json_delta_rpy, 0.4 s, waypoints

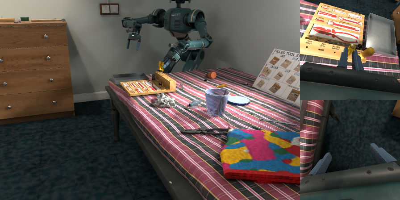R 444 -195 178, 34 0 -94, 0 -100 0, 110. L 672 344 137, 63 -37 -68, -50 -87 1, 13. Base. Camera 2179 1524 575, -71 -62 -34, -66 75 0

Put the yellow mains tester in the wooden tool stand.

{"right": {"position": {"x": -0.2, "y": 0.0, "z": 0.3}}, "left": {"position": {"x": 0.0, "y": -0.1, "z": -10.5}, "grip": 0.00}, "base": {"forward": 0.1, "left": -0.1, "turn_left": 0.0}}
